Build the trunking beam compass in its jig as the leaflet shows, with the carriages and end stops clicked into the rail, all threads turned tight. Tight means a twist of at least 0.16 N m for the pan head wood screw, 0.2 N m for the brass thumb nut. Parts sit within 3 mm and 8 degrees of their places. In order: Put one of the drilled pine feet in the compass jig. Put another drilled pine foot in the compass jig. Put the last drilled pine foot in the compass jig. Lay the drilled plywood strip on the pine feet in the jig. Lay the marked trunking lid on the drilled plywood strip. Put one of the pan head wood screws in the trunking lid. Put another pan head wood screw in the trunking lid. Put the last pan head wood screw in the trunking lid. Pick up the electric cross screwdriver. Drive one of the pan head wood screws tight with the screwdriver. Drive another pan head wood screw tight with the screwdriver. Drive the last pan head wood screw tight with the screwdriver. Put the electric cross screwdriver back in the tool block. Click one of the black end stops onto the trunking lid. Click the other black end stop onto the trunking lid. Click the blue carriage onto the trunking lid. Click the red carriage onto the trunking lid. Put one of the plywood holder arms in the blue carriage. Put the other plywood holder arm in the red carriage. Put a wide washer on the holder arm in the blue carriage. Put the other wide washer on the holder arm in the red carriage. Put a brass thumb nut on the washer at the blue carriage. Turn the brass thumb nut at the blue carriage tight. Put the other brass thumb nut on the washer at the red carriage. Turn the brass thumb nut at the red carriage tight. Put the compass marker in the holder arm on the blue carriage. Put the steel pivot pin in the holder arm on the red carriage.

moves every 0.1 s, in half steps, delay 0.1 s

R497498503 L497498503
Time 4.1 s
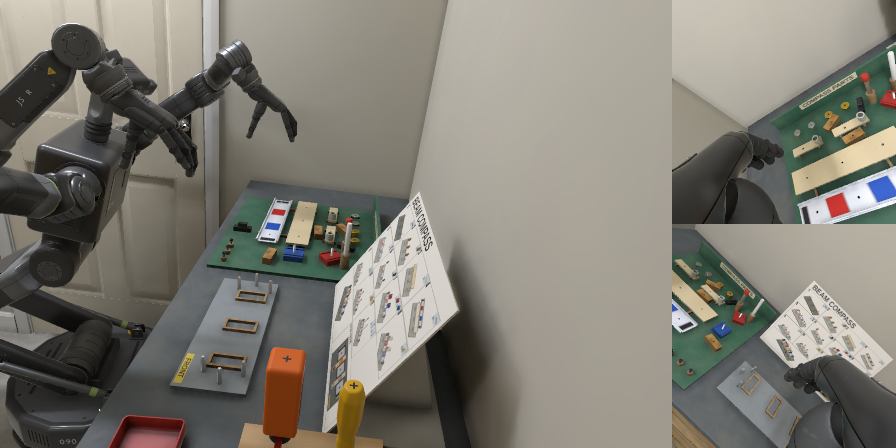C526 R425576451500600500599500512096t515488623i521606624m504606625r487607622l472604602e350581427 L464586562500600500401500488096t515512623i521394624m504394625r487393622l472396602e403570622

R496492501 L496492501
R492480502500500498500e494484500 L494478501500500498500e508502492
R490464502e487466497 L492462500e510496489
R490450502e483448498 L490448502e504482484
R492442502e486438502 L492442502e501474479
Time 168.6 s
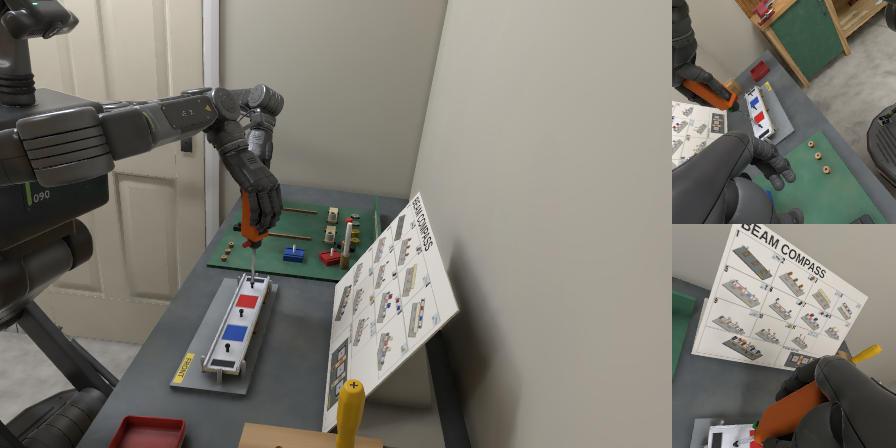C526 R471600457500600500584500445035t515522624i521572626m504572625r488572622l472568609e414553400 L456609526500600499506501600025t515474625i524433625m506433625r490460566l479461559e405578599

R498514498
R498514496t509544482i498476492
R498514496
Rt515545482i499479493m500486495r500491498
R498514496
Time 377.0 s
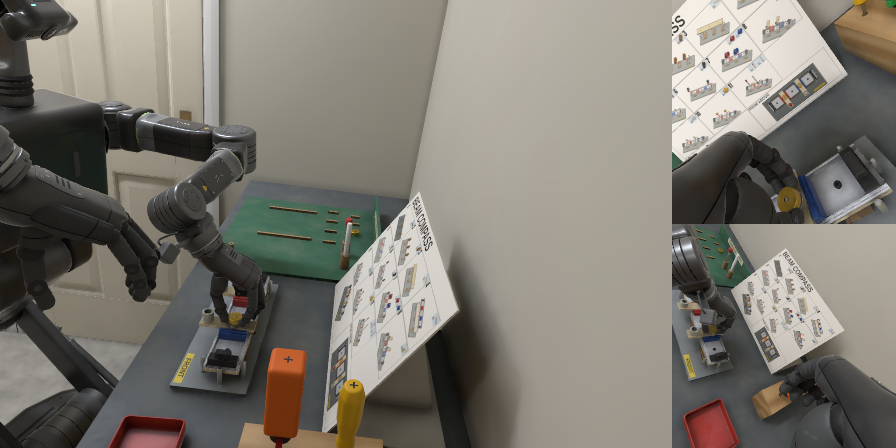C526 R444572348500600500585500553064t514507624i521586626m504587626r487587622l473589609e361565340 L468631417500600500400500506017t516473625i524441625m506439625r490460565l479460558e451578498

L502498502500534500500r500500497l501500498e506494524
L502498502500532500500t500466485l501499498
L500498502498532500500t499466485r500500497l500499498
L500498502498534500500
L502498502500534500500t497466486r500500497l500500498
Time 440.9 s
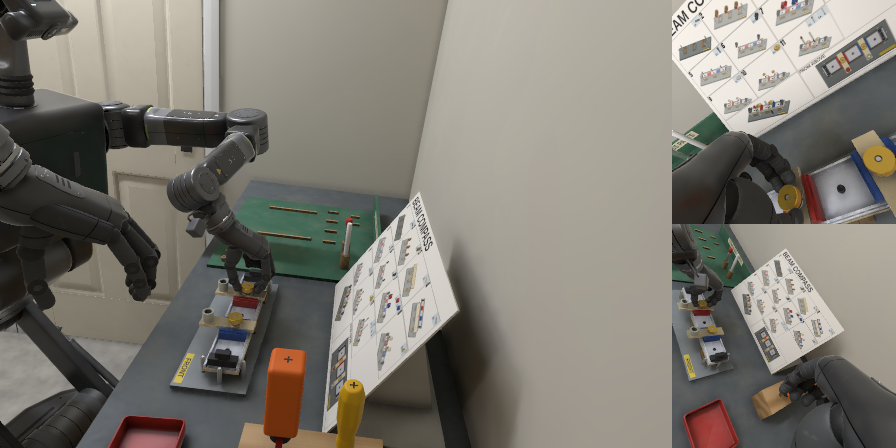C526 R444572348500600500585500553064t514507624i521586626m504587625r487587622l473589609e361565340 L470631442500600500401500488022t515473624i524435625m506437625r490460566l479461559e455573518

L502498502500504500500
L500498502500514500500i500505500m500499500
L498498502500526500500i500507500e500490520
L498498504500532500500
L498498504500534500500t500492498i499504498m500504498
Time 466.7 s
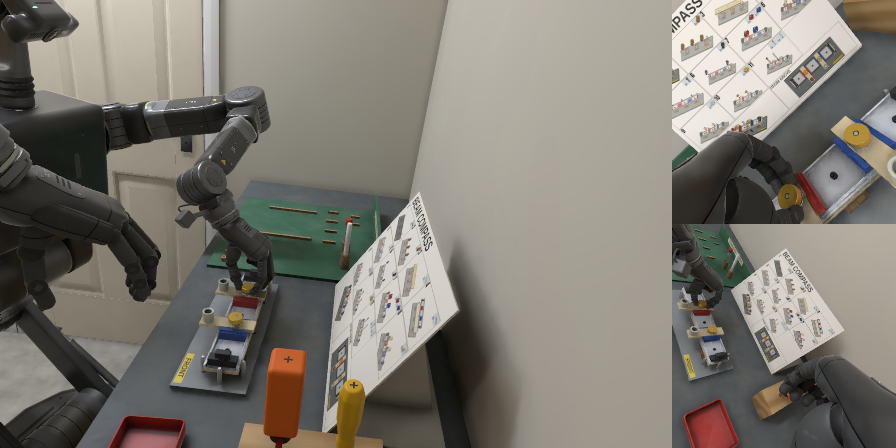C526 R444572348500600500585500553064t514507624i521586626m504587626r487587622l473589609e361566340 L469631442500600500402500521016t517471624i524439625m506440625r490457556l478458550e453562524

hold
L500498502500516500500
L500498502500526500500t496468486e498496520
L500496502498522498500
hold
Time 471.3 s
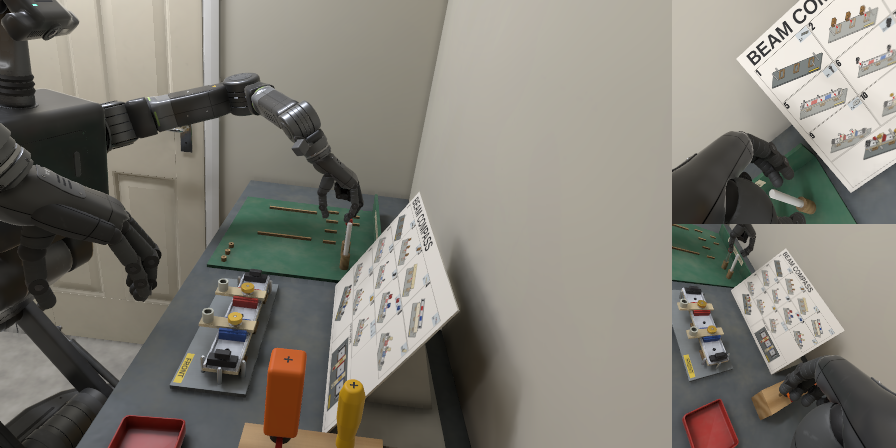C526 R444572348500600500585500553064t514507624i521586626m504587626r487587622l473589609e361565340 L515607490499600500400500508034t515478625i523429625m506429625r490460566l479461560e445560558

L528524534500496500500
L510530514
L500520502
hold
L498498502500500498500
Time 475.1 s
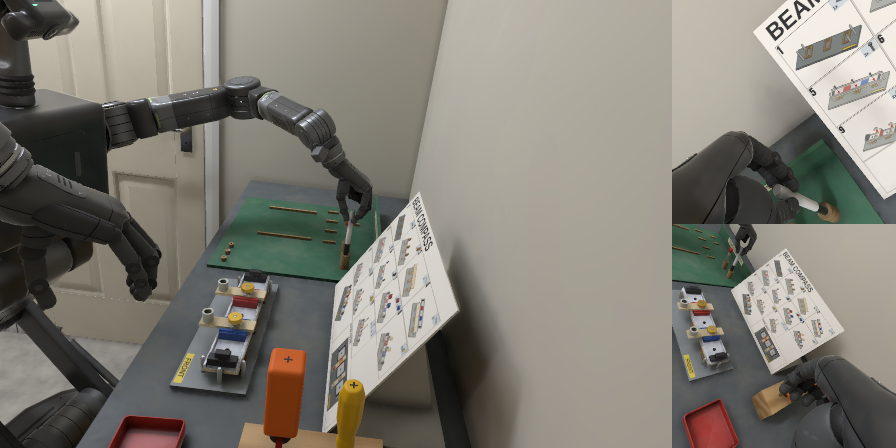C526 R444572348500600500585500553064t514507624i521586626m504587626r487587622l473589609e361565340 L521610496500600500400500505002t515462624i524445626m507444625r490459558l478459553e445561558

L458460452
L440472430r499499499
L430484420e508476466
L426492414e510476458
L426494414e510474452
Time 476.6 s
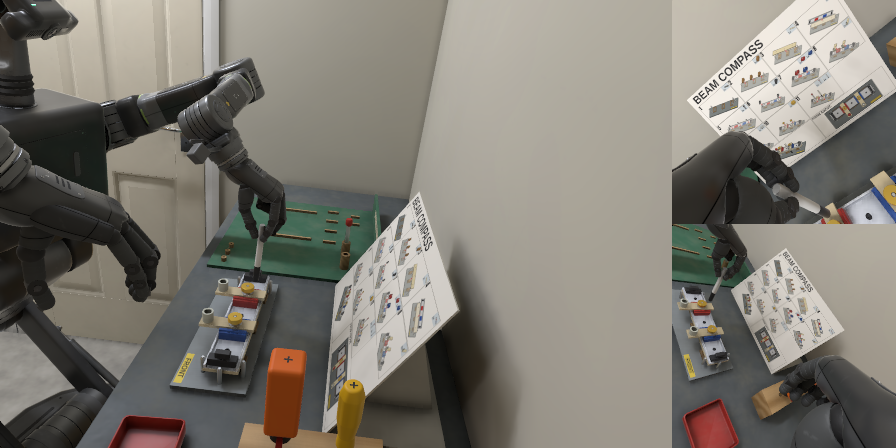C526 R444572348500600500585500553064t514507624i521586626m504587626r487587622l473589609e361565340 L471600436500600500400500505002t515462624i524445626m506444625r490458556l478459551e447545515

L436494428
L444496436
L458504452
L472510470
L484510484
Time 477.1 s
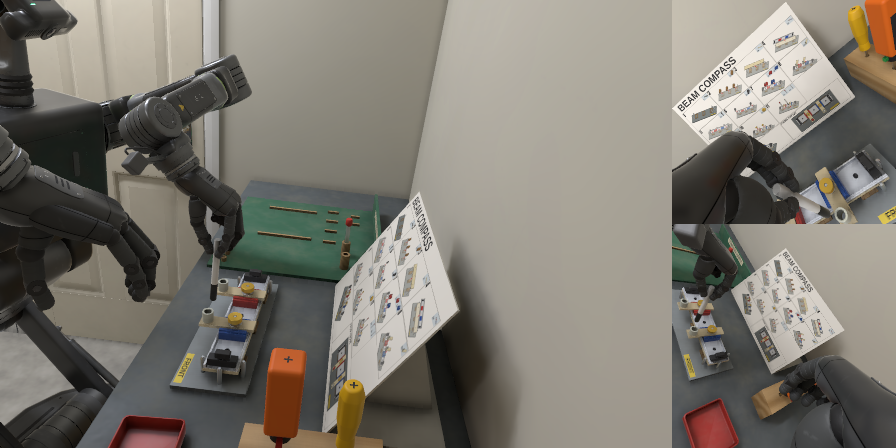C526 R444572348500600500585500553064t514507624i521586626m504587626r487587622l473589609e361565340 L457599420500600500400500506002t515462624i524445626m506444625r490458556l478459551e444544501

hold
L496500502
Lt502490497i498507498r500499500
hold
hold
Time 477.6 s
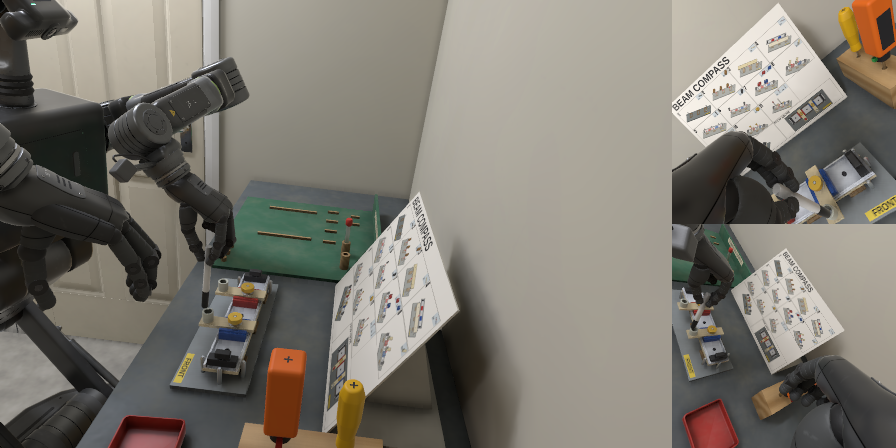C526 R444572348500600500585500553064t514507624i521586626m504587625r487587622l473589609e361565340 L455601418500600500400500506002t516462624i524445626m506444625r490457556l478458551e443544498

hold
hold
L496504502500500492500
L494508502500500484500
L492512502
L496512504500500494500
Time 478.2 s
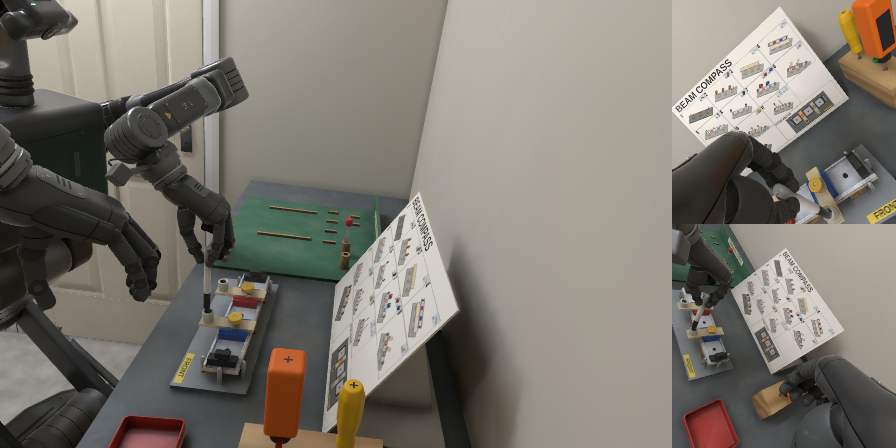C526 R444572348500600500585500553064t514507624i521586626m504587626r487587622l473589609e361565340 L455602418505600500400505506002t516462624i524445626m506444625r490457556l478458551e443544497

L498514504
L500514504
L500518502
L500524502e500506492
L498532502
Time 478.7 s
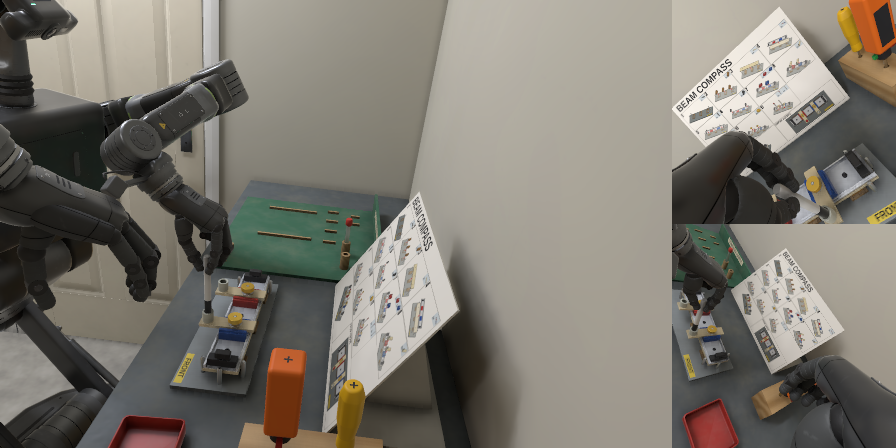C526 R444572348500600500585500553064t514507624i521586626m504587625r487587622l473589609e361565340 L455606418508600500400508506002t516462624i524445626m506444625r490457556l478458551e443546496

L498536504
L498540504
L498536502
L498530502t500489497i499507497
L498524502
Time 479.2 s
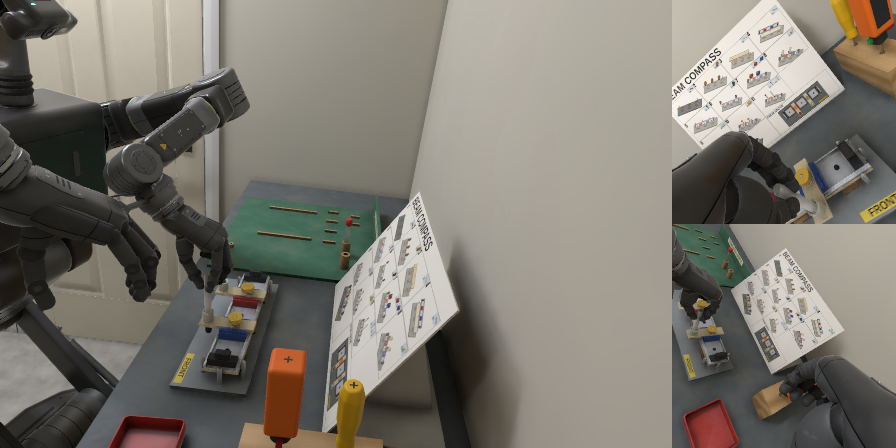C526 R444572348500600500585500553064t514507624i521586626m504587625r487587622l473589609e361565340 L455617418508600500400508506002t516462624i524445626m506444625r490457556l478458551e444551494

L498516502
L498510504
L500504504
hold
hold
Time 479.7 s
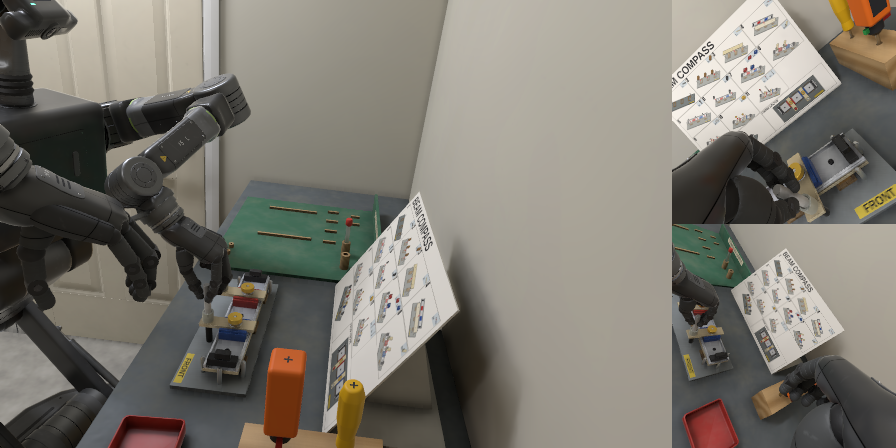C526 R444572348500600500585500553064t514507624i521586626m504587625r487587622l473589609e361565340 L455620418508600500400508506002t515462625i524446625m506444625r490457556l478458551e445552494

hold
L498500502t501495498i499503499m500503499
Lt501500500i500501500m500501500
Lt500501500i500499500m500499500
L500498504t500501500i500498500m500498500
Lt500502500i500497500m500497500
L498496502t500503500i500497500m500497500
L498494502t500508500i500491500m500491500r500502503l500501501
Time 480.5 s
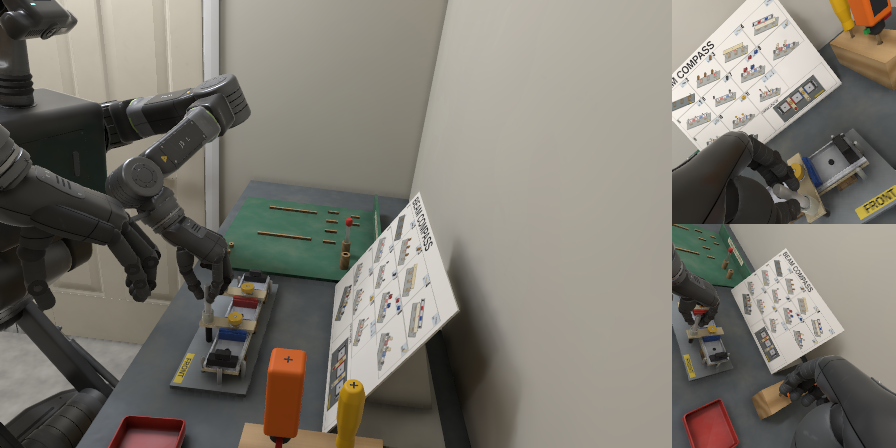C526 R444572348500600500585500553064t514507624i521586626m504587626r487587622l473589609e361565340 L455620418508600500400508506006t515464625i525443626m506442625r490457556l478458551e445552494

L498490502t500510500i499488500m500489500r500503504l501503503
L498474502i499491500m500492500r500502506l501502505
L500456506r500500504e492474506
L510434520r500500503l500500502
L524424538498500502500r500500502l500500502
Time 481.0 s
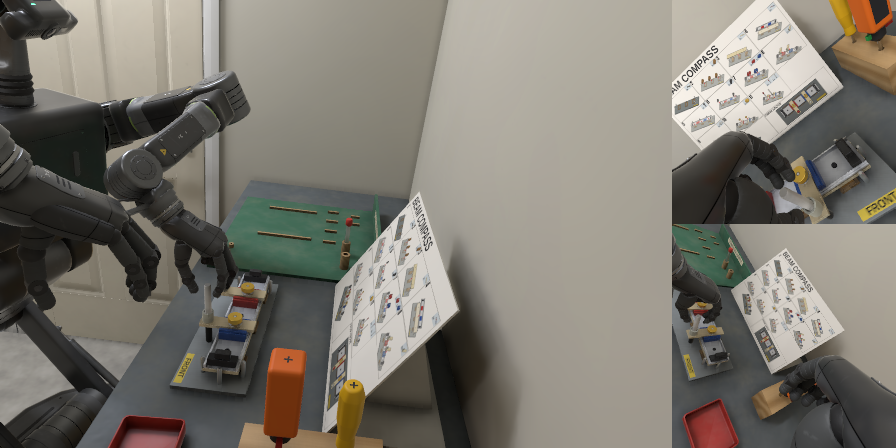C526 R444572348500600500585500553064t514507624i521586626m504587626r487587622l473589609e361565340 L455614418508600500400508506028t515475625i524432626m506431625r490459562l479461556e444548497

L542442564r500500502
L556470584500500502500r500500502e516490588
L564490596r500500502l501500502e516500596
L566496598500500502500e512506596
L564498598500500502500e508512596
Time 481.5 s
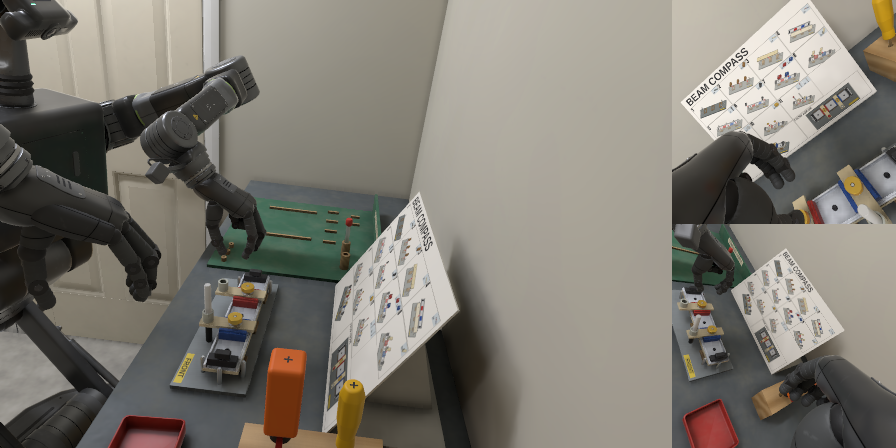C526 R444572348500600500585500553064t514507624i521586626m504587626r487587622l473589609e361565340 L466605434506600500400506506029t515475625i524432626m506431625r490460565l479461558e447545514

L564498596500500502500e502514594
L566498598500500502500e496514592
L564498596500500502500e492516588
L564496596e488518584
L564498596500500502500e486520576
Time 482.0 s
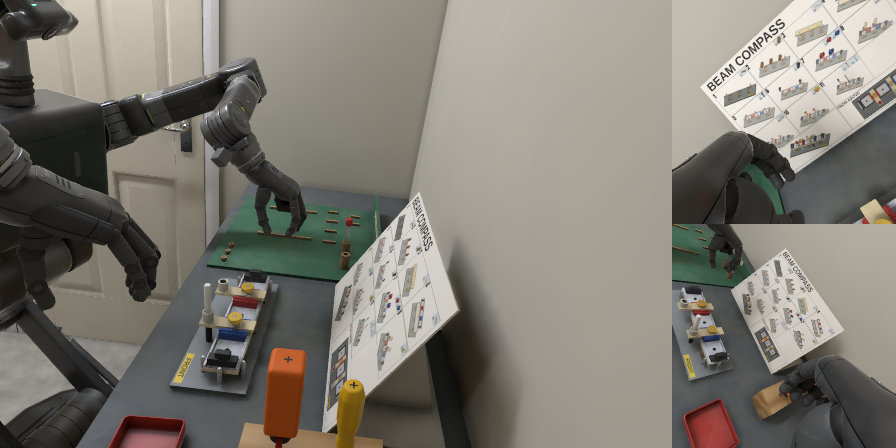C526 R444572348500600500585500553064t514507624i521586626m504587626r487587622l473589609e361565340 L485605461504600500400504506029t515475625i524432626m506431625r490459566l479461559e447549543

L566498596e484522570
L564498596500498502500e482522566
L564500596e482524558
L564498596500500502500e480520554
L564498596e482520546
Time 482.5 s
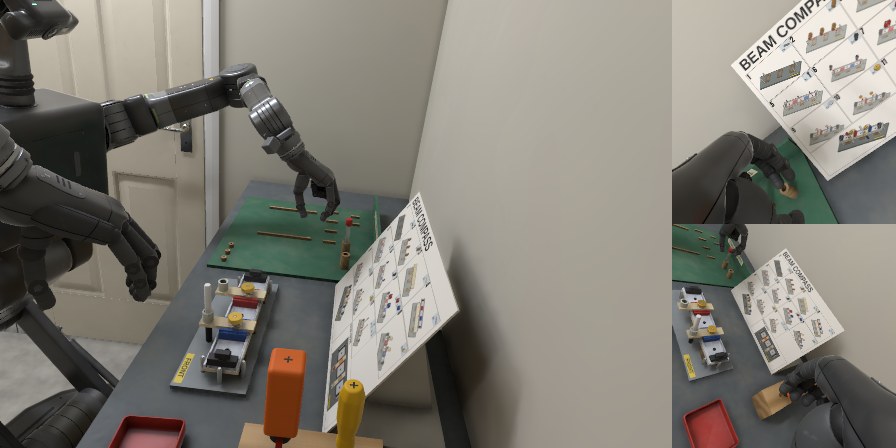C526 R444572348500600500585500553064t514507624i521586626m504587626r487587622l473589609e361565340 L501605482502600500400502505029t515475625i524432626m506431625r490459566l479461559e443554557

L564498594e484518538
L562502594500500502500e488520530
L558508590e490522526
L546522570e496520516
L532538548500498500500
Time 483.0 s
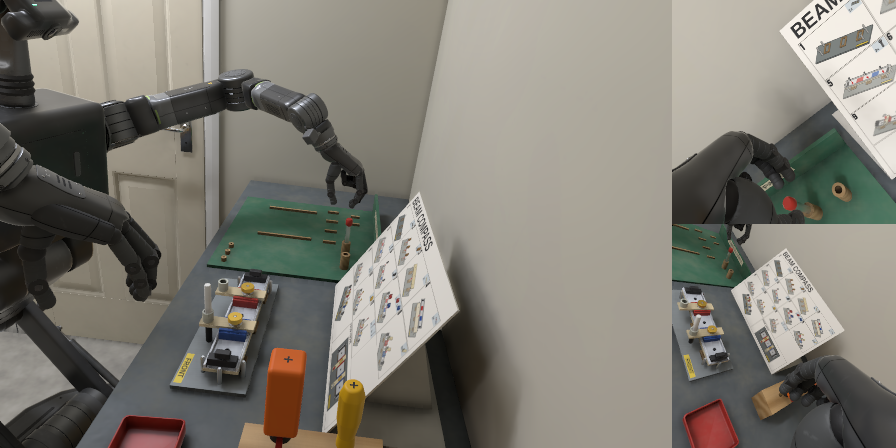C526 R444572348500600500585500553064t514507624i521586626m504587625r487587622l473589609e361565340 L519606508500600500400500506029t515475625i524432626m506431625r490459566l479461559e439560568

L514544524
L504536508
L498520500
hold
hold
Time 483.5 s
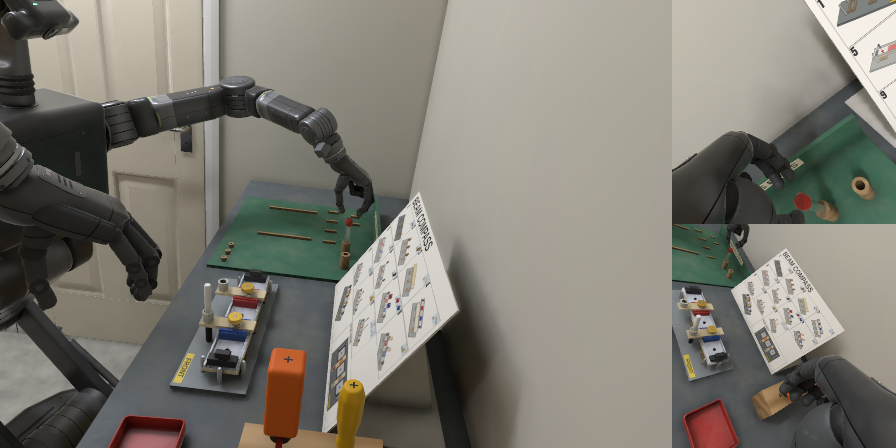C526 R444572348500600500585500553064t514507624i521586626m504587625r487587622l473589609e361565340 L522615512500600500400500505029t515475625i524432626m506431625r490459566l479461559e440563569

hold
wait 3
L498498498
hold
hold
hold
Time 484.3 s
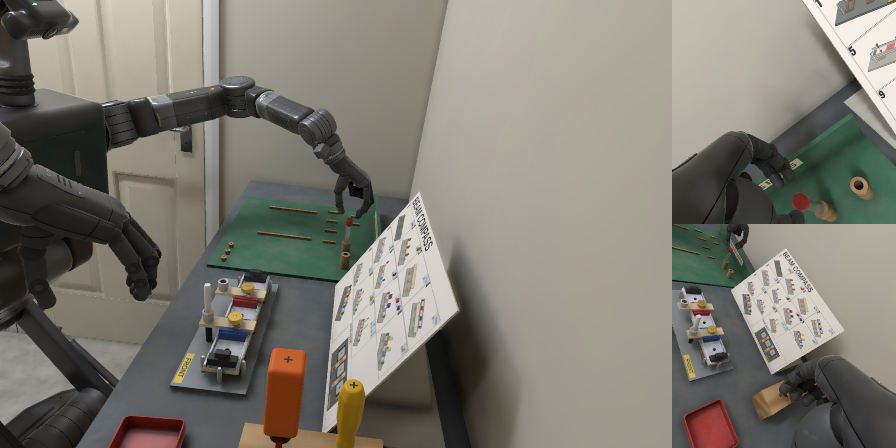C526 R444572348500600500585500553064t514507624i521586626m504587626r487587622l473589609e361565340 L522615512500600500400500505029t515475625i524432626m506431625r490459566l479461559e440563568

L498514502
L498530502
L498536502
L498528500
L498516500
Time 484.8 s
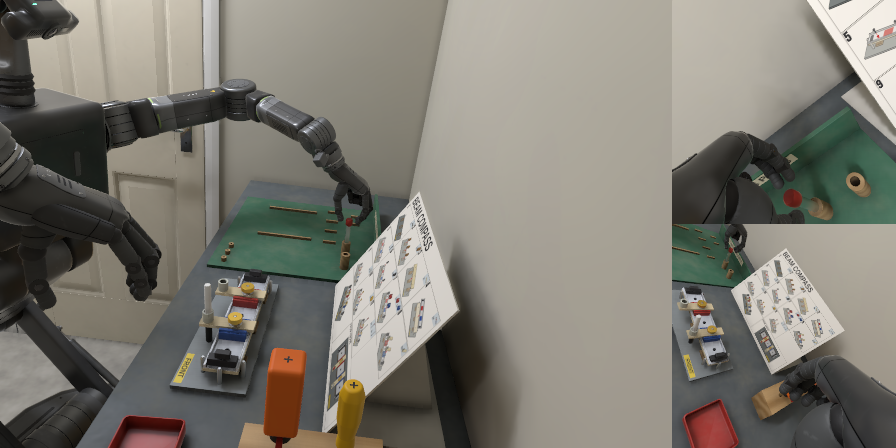C526 R444572348500600500585500553064t514507624i521586626m504587626r487587622l473589609e361565340 L522621512500600500400500505029t515475625i524432626m506431625r490459566l479461559e440566569

hold
L498498502
hold
L498498502500502500500
hold
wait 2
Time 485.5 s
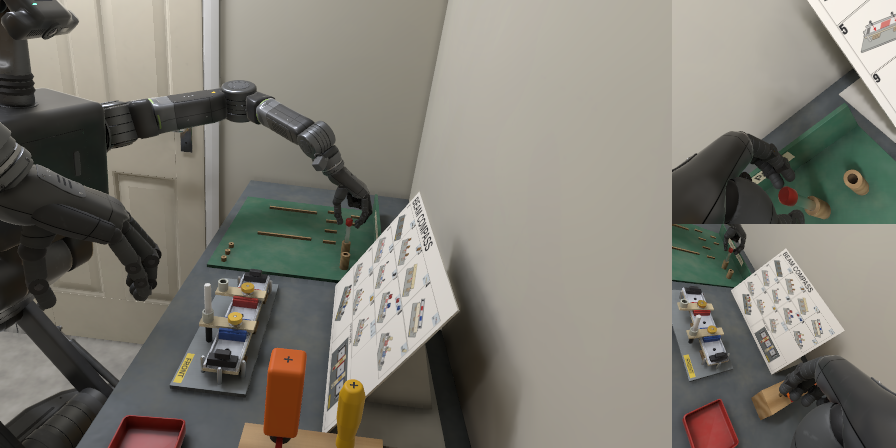C526 R444572348500600500585500553064t514507624i521586626m504587625r487587622l473589609e361565340 L522622512500600500400500506029t515475625i524432626m506431625r490459566l479461559e440566569

Lt500494500i500506500m500505500
hold
Lt500494500i500506500m500505500
Lt500494500i500506500m500505500
Lt500495500i500506500m500505500
Lt500494500i500506500m500505500
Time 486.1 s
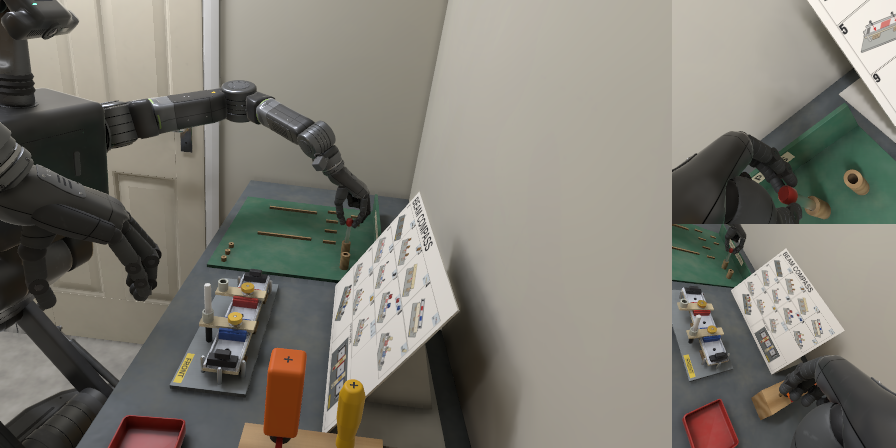C526 R444572348500600500585500553064t514507624i521586626m504587626r487587622l473589609e361565340 L522622512500600500400500506014t515468625i524439626m506438625r490459566l479461559e440566569

Lt500497499i500502499m500501500
Lt500491497i499504498m500502498r500500499l500500499
Lt501486495i498506497m499505497r500500497l500500498
Lt502484494i498508497m499507496l501500497
L498494500r500500497
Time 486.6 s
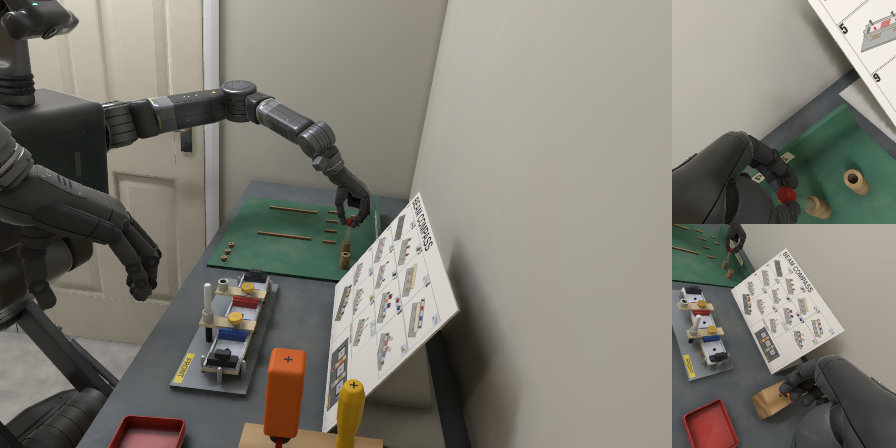C526 R444572348500600500585500553064t514507624i521586626m504587626r487587622l473589609e361565340 L522622512500600500400500506009t515465624i524442625m506439625r490459563l479461557e440566569

L498488500t502486495r500500497l501499497
L498478500
L498470500r500500497l500500498
L498460500r500499497l500500498e496480498
L498454500
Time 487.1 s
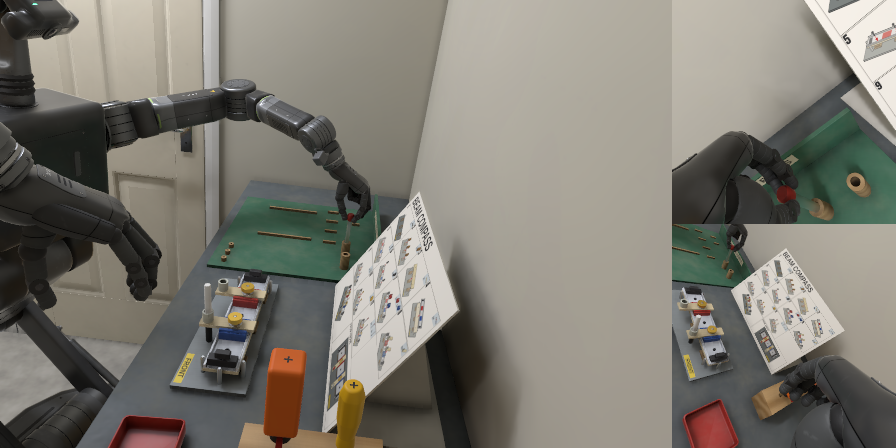C526 R444572349500600500585500553064t514507624i521586626m504587626r487587622l473589609e361565340 L522618512500600500400500506009t515465624i524442625m506439625r490460560l479461554e440565569

L496450500
L496448498r500499498l500499498
L482452484
L460458458
L440470438r499499499l500499499
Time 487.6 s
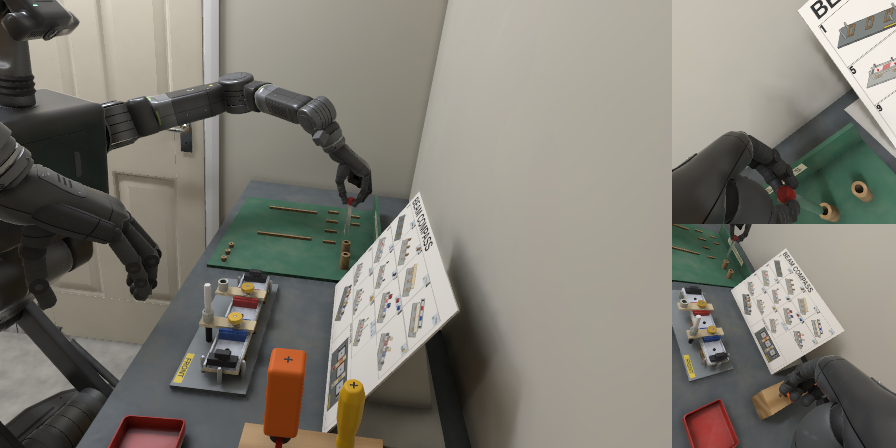C526 R444572349500600500585500553064t514507624i521586626m504587626r487587622l473589609e361565340 L518605508500600500400500506009t515465624i524442625m506439625r490458557l479459551e439559568

L430482426e504478484
L426490422e506474478
L426494422
L426494422
L426494424
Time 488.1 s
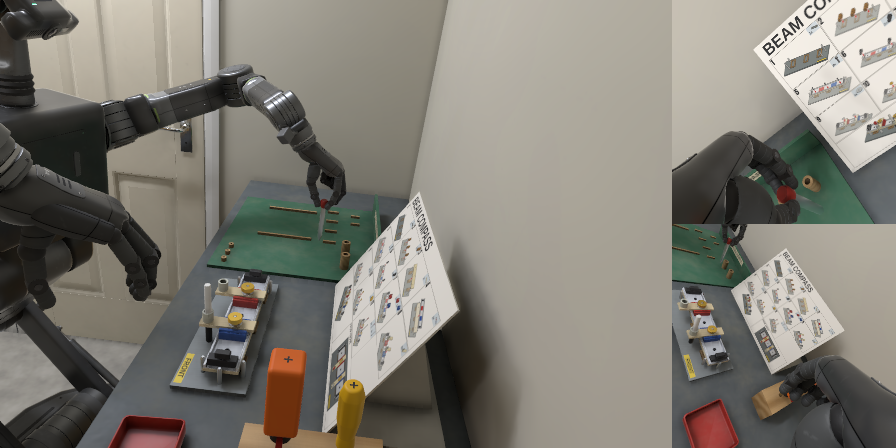C526 R444572348500600500585500553064t514507624i521586626m504587626r487587622l473589609e361565340 L500603489500600500400500506009t515465624i524442625m506439625r489457556l478459551e441554562

L426492424500500500500e514474456
L426494424e514470448
L426492424
L426494422
L428494424
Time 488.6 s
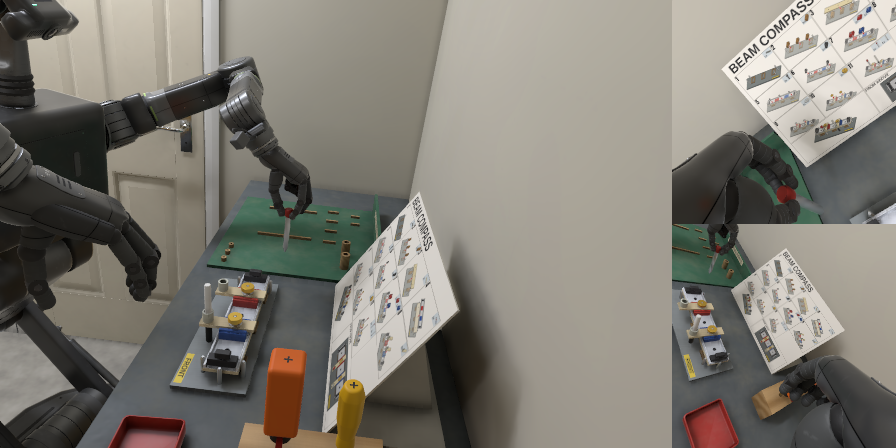C526 R444572348500600500585500553064t514507624i521586626m504587625r487587622l473589609e361565340 L483602471501600500400501506009t515465624i524442625m506439625r489457556l478459551e444549552

L426494424e510472426
L426494426
L430492430t501487496
L436496434
L446498444
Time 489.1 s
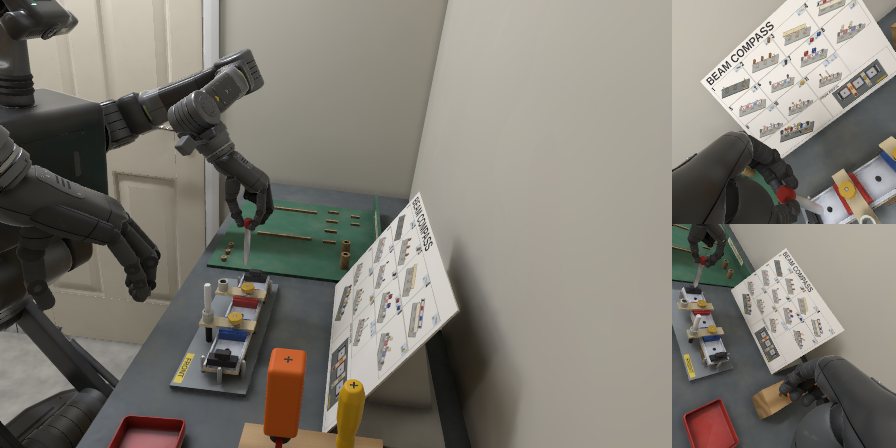C526 R444572348500600500585500553064t514507624i521586626m504587626r487587622l473589609e361565340 L463601450501600500400500506009t515465624i524442625m506439625r489457556l478459551e446542530

L458504460
L472508474e498494464
L484510488
hold
hold
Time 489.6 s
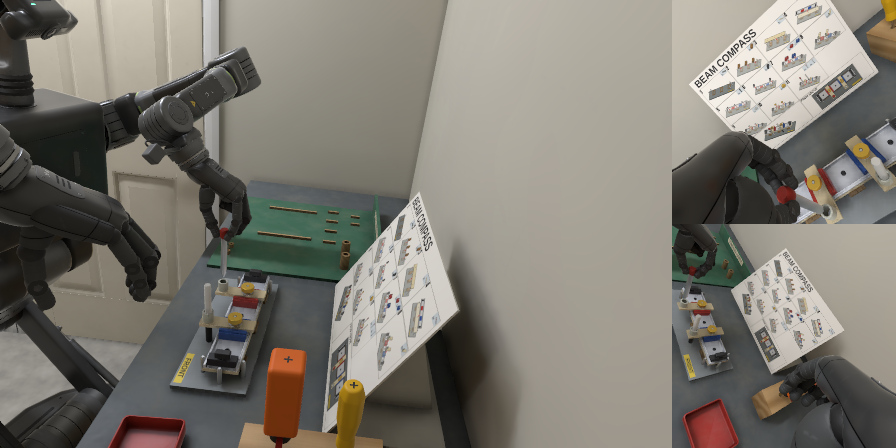C526 R444572348500600500585500553064t514507624i521586626m504587626r487587622l473589609e361565340 L457603443500600500400500506009t515465624i524442625m506439625r489457556l478459551e446541522

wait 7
L500498504
hold
hold
hold
L496504502498500498500
L494510502498500496500
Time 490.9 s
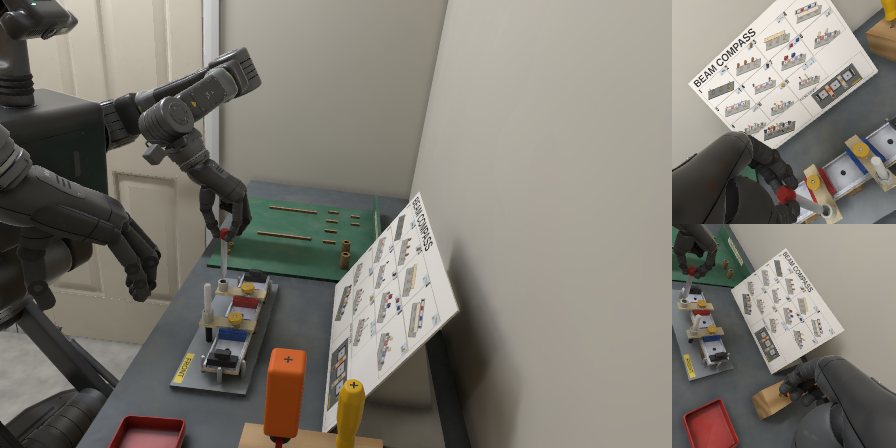C526 R444572348500600500585500553064t514507624i521586626m504587626r487587622l473589609e361565340 L457603443501600500400501506009t515465624i524442625m506439625r489457556l478459551e446541522

L494516502
L498516502
L500518502
L500516502
L498520502
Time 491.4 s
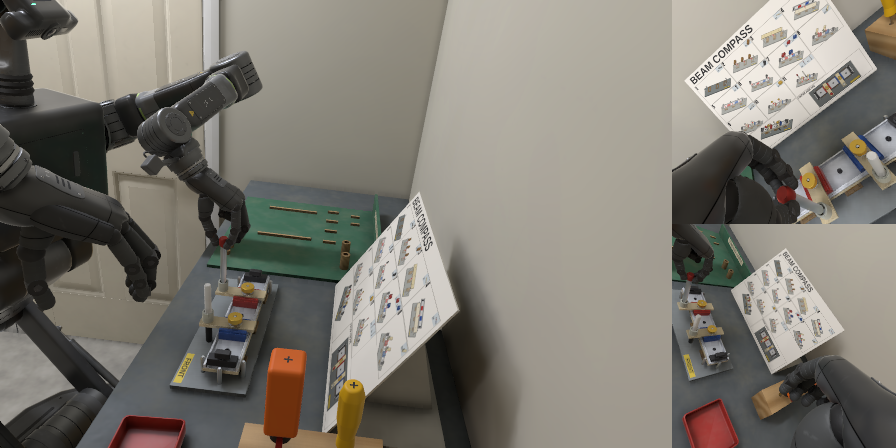C526 R444572348500600500585500553064t514507624i521586626m504587626r487587622l473589609e361565340 L456608443502600499400502506009t515465624i524442625m506439625r489457556l478459551e447544521

L496524504
L498530504
L498532502
L498536502e504512488
L498534502
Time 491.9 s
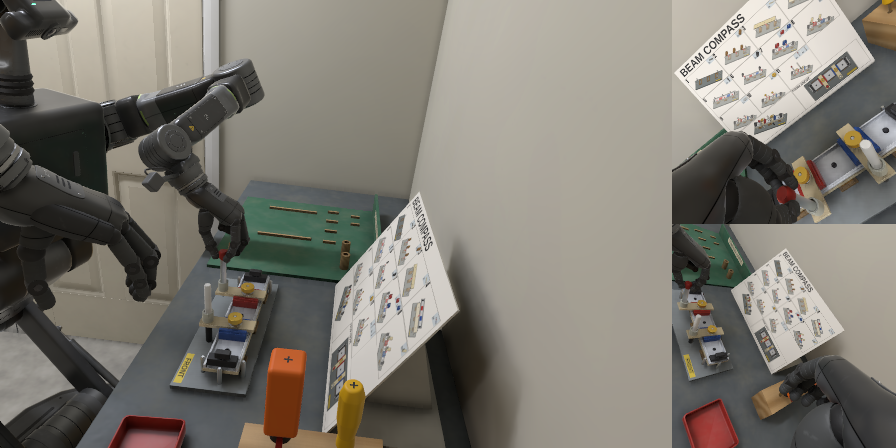C526 R444572348500600500585500553064t514507624i521586626m504587626r487587622l473589609e361565340 L456616443502600499400502506009t515465624i524442625m506439625r489457556l478459551e449547519

L500528504
L500520504
L498514504
L498508502
hold
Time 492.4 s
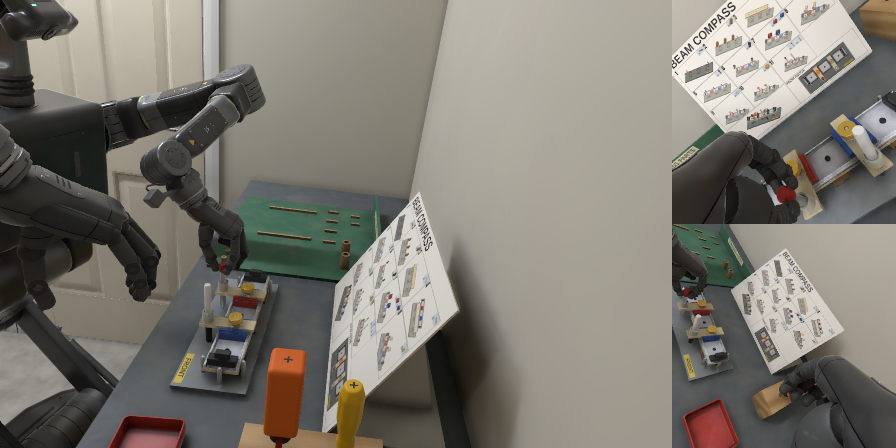C526 R444572348500600500585500553064t514507624i521586626m504587625r487587622l473589609e361565340 L456622443502600499400502506009t515465624i524442625m506439625r489457556l478459551e450550518

L500500502
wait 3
L498500502t500493498i499504499m500503499
Lt501500500i500501500m500501500
Lt500501500i500499500m500499500
Lt500501500i500498500m500498500
L498498504t500502500i500497500m500497500
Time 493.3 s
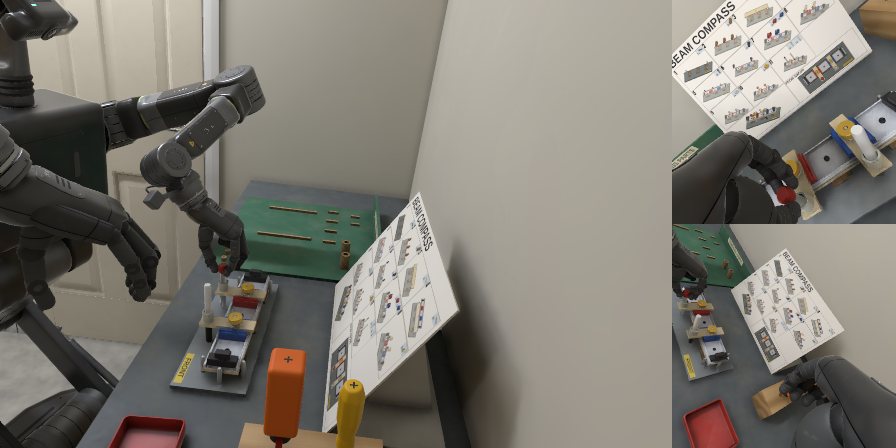C526 R444572348500600500585500553064t514507624i521586626m504587626r487587622l473589609e361565340 L456622443502600499400502506012t515467624i524441625m506438625r489457556l478459551e450550518

L498492504t500502500i500497500m500497500
L498476502t500509500i500491500m500491500r500501502l500501503
L498458502t500514500i500486500m500487500r500502506
L498434506t500517500i500482500m500483500r500501505l501502506
L496418514t500518500i500482500m501482501l501501504e482458522
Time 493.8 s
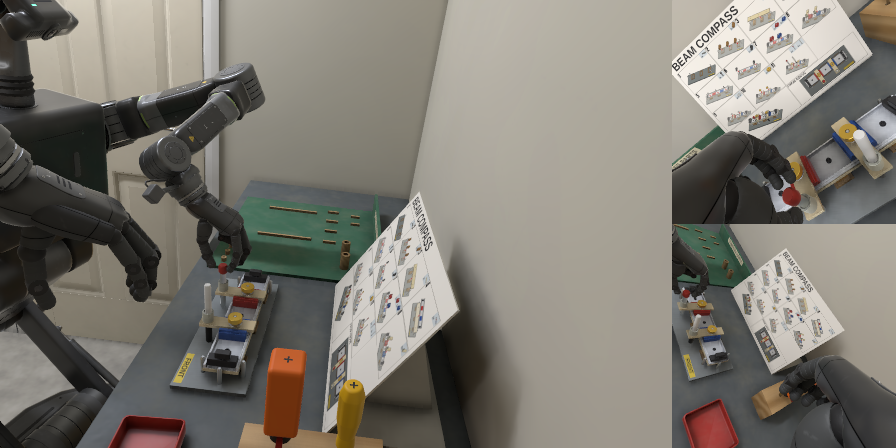C526 R444572348500600500585500553064t514507624i521586626m504587625r487587622l473589609e361565340 L456618443502600499400502506029t515475625i524432626m506429625r490459559l478459553e449548519

L490414532t500515500i500485500m501485501r500500502l500500502e478454538
L482420552m500493500r500500502l500500502
L474436574
L470452588502498502500r500500502
L466464594r500500502l501500502
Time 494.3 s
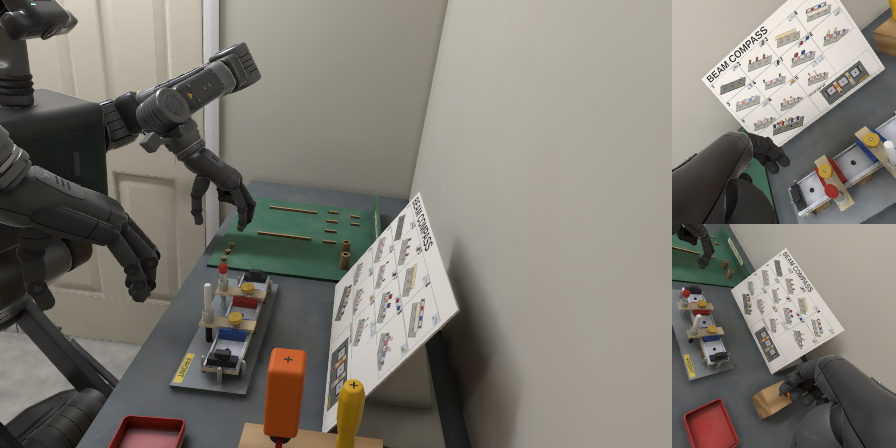C526 R444572348500600500585500553064t514507624i521586626m504587626r487587622l473589609e361565340 L453599452502600499400502506069t515495625i524411626m506411625r490459563l478461558e444539531

L466466594
L466468592r500501501e466496592
L470470588e462500588
L478474572500500502500r500501501
L488478554
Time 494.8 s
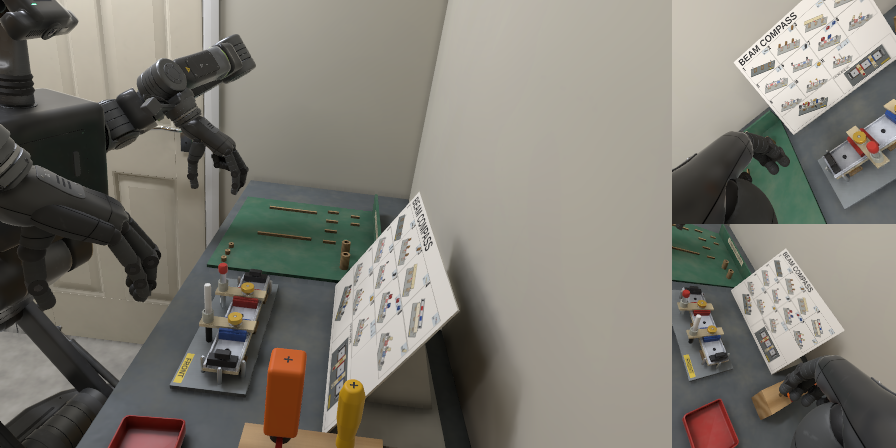C526 R444572348500600500585500553064t514507624i521586626m504587626r487587622l473589609e361565340 L445590475502600499400502505069t515495625i524411626m506411625r490460565l479461560e437538554

L486482546502500502500
L480488540
L484494526
L492496512
hold
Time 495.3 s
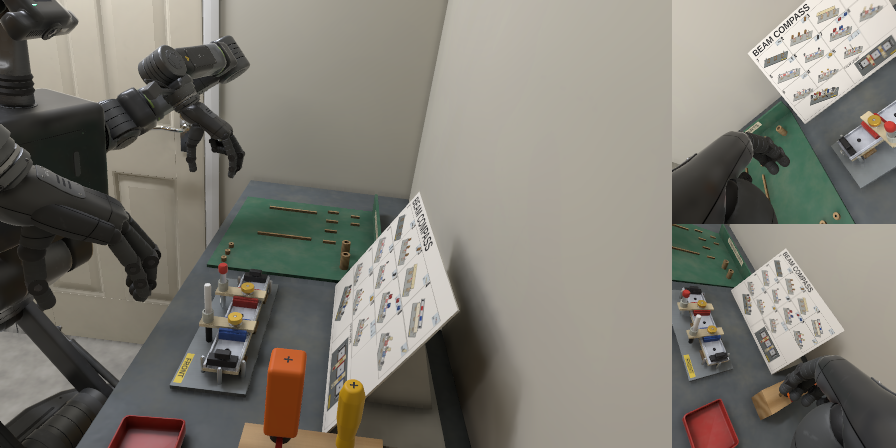C526 R444572348500600500585500553064t514507624i521586626m504587625r487587622l473589609e361565340 L441587486501600500400501505069t515495625i524411626m506411625r490460566l479461560e431540566

hold
hold
hold
hold
hold
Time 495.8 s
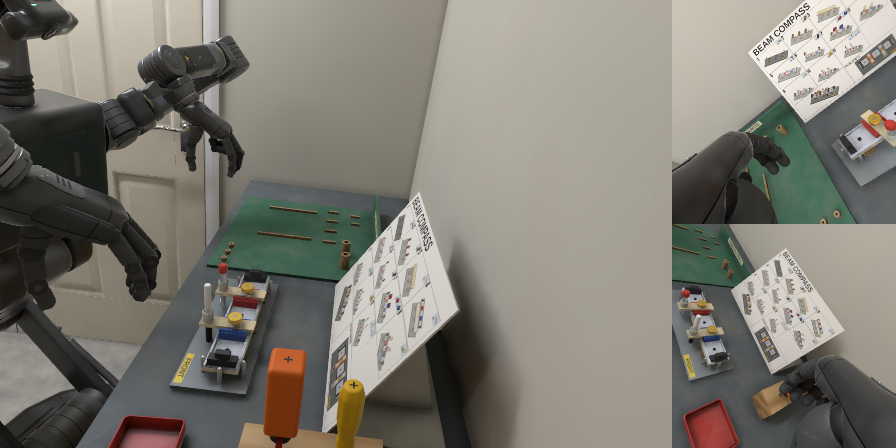C526 R444572348500600500585500553064t514507624i521586626m504587626r487587622l473589609e361565340 L441587487500600500400500505069t515495625i524411626m506411625r490460566l479461560e431540566

hold
hold
hold
hold
hold
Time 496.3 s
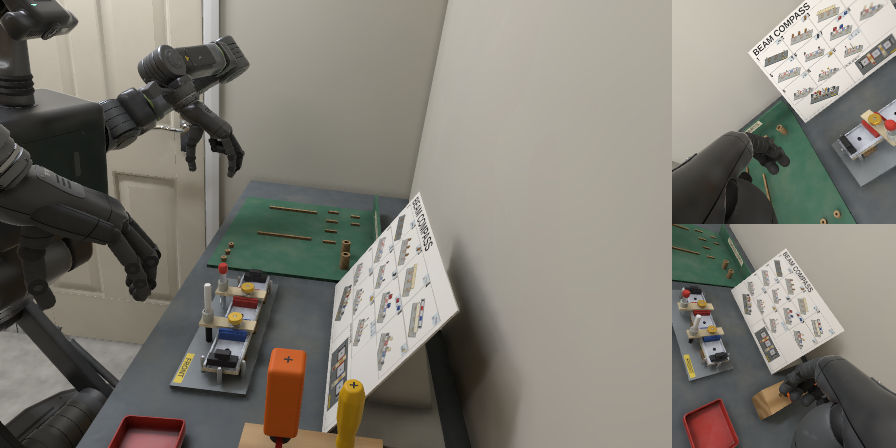C526 R444572348500600500585500553064t514507624i521586626m504587625r487587622l473589609e361565340 L441587487500600500400500505069t515495625i524411626m506411625r490460566l479461560e431540566

done
